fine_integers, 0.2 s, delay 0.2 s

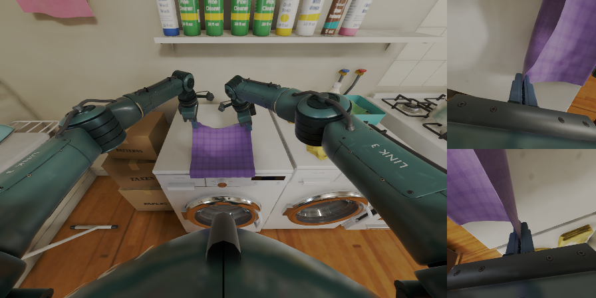R 650 -116 955, 16 -36 -92, 99 -1 17, 2. L 663 126 957, 16 -5 -99, -99 0 -16, 2. Base. Head 0 45. Camera 111 0 1357, 71 0 -71, 0 -100 0
64967,-11605,95484,19877,19139,-1907,196,66299,12640,95712,-21534,21682,-2269,192,0,0,0,-4,7844

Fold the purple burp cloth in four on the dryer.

65111,-11576,95471,19850,19157,-1892,20,66519,12676,95703,-21529,21611,-2319,0,8,-1,0,1,7843
